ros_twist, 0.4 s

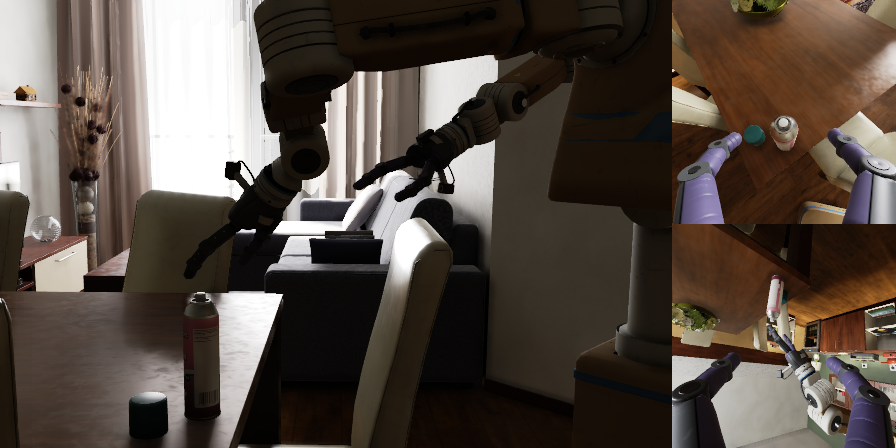R 425 131 1117, 23 84 -49, -97 22 -8, 100, tips 0 -58 146, 0 58 147. L 511 397 1014, 64 14 -75, 21 -98 0, 100, tips 0 59 146, 0 -58 147. Camera -361 1024 1224, 70 -70 -14, -71 -71 1

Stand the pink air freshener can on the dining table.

right_twist: {linear: {x: 0.000, y: 0.000, z: 0.000}, angular: {x: 0.00, y: 0.00, z: 0.00}}
right_gripper: {position: 0.100}
right_thumb: {thumb_x: 0.000, thumb_y: 0.000, thumb_z: 0.000}
right_index: {index_x: 0.000, index_y: 0.000, index_z: 0.000}
left_twist: {linear: {x: -0.035, y: -0.007, z: 0.076}, angular: {x: 0.00, y: 0.00, z: 0.00}}
left_gripper: {position: 0.100}
left_thumb: {thumb_x: 0.000, thumb_y: 0.000, thumb_z: 0.000}
left_index: {index_x: 0.000, index_y: 0.000, index_z: 0.000}
